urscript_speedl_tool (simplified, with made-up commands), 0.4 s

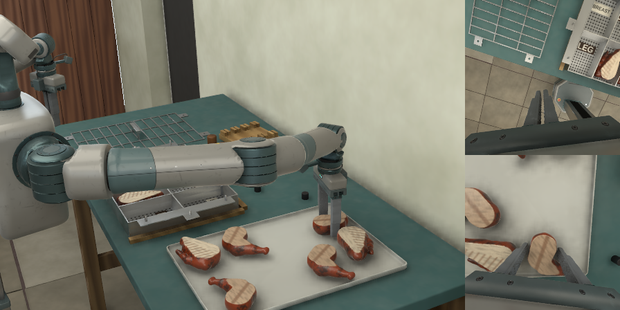R 221 903 1541, 0 100 0, -23 0 97, 78. L -632 731 1996, 0 100 0, 78 0 -63, 7. Base. Camera 929, -2 40 91, 100 5 0

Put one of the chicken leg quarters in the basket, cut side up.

right: speedl(in_tool([0.000, 0.000, 0.000, 0.00, 0.00, 0.00]), a=5)
right: rq_move(159)
left: speedl(in_tool([0.000, 0.000, 0.000, 0.00, 0.00, 0.00]), a=5)
left: rq_move(238)
set_base([0.000, 0.000, 0.000])
